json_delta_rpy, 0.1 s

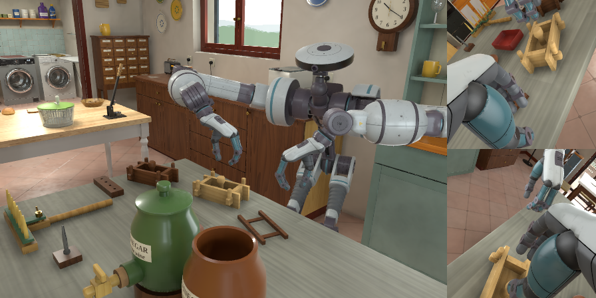R 670 -187 157, -2 3 -100, 6 100 3, 45, tips 22 26 153, 30 91 155, 5 91 154. L 663 78 114, 0 0 -100, -53 85 0, 34, tips 21 -31 153, 30 -85 154, 6 -85 154. Base. Camera 1753 420 619, -82 -47 -33, -50 87 1

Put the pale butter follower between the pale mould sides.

{"right": {"position": {"x": -11.2, "y": 3.9, "z": 16.5}}}
